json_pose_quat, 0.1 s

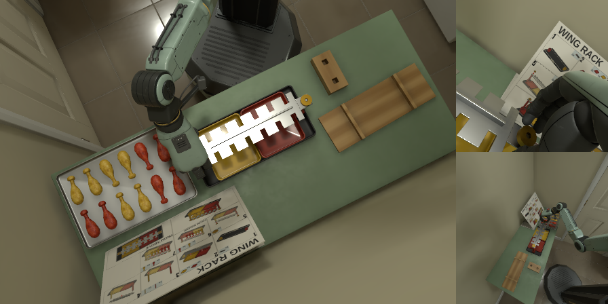R 641 73 1016, 1 -1 -100, 74 67 0, 30, tips 19 32 149, 31 80 150, 8 80 150, -14 48 79. Base. Camera 720 199 2028, -11 -5 -99, -31 95 -1
{"arm": {"position": [0.641, 0.073, 1.016], "rotation": [0.005, 0.406, 0.914, -0.003], "gripper": 0.030, "thumb": [0.019, 0.032, 0.149], "index": [0.031, 0.080, 0.150], "middle": [0.008, 0.080, 0.150], "ring": [-0.014, 0.048, 0.079]}, "base": [0.000, 0.000, 0.000]}

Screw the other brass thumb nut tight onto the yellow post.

{"arm": {"rotation": [0.000, 0.252, 0.968, -0.002], "thumb": [0.019, 0.031, 0.149], "index": [0.031, 0.081, 0.150], "ring": [-0.014, 0.048, 0.080]}}
